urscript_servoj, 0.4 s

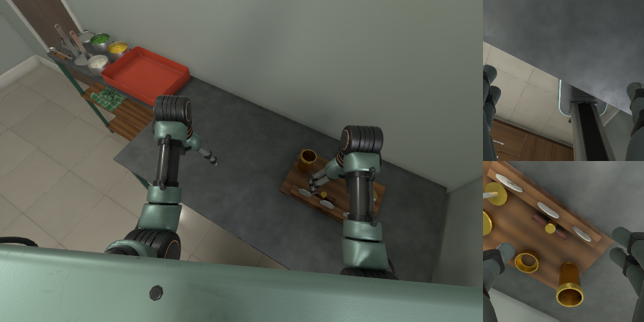R joints 7 0 103 -2 -111 -103, 442 -248 195, -2 -4 -100, -21 98 -3, 98, tips 0 -59 146, 12 56 147, -12 56 147. L joints 13 -8 98 -8 -112 89, 479 195 218, 0 0 -100, 0 -100 0, 126, tips 0 75 145, 12 -74 147, -12 -74 147. Torso joints 877. Base. Camera 120 5 862, 50 4 -86, 8 -100 0
servoj([0.1162, 0.0034, 1.8024, -0.0372, -1.9367, -1.7950]) # right
rq_move(56) # right
set_thumb([0.000, -0.059, 0.146]) # right
set_index([0.012, 0.056, 0.147]) # right
set_middle([-0.012, 0.056, 0.147]) # right
servoj([0.2347, -0.1396, 1.7152, -0.1457, -1.9483, 1.5496]) # left
rq_move(0) # left
set_thumb([0.000, 0.075, 0.145]) # left
set_index([0.012, -0.074, 0.147]) # left
set_middle([-0.012, -0.074, 0.147]) # left
set_torso([0.877])
set_base([0.000, 0.000, 0.0000])

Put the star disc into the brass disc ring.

servoj([0.0873, 0.0629, 1.7628, -0.0104, -1.8875, -1.9926]) # right
rq_move(110) # right
set_thumb([0.000, -0.048, 0.146]) # right
set_index([0.012, 0.038, 0.147]) # right
set_middle([-0.012, 0.038, 0.147]) # right
set_base([0.000, 0.000, 0.0002])
